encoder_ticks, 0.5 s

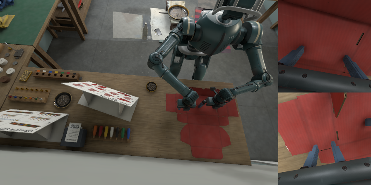R joints 89 38 -95 88 -88 79 -131, 519 -169 40, 4 10 -99, -1 99 10, 35. L joints 75 17 -80 88 70 -93 68, 488 30 15, 10 0 -100, 0 100 0, 110. Torso joints 303. Base. Camera 773 -484 906, -38 -1 -93, -7 100 2
3064,2485,969,3051,1047,2946,556,35,2897,2243,1139,3045,2844,994,2824,110,303,0,0,2048

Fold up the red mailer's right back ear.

3027,2333,977,2715,1071,2962,371,55,2878,2246,1128,3036,2833,1019,2815,110,302,0,0,2048
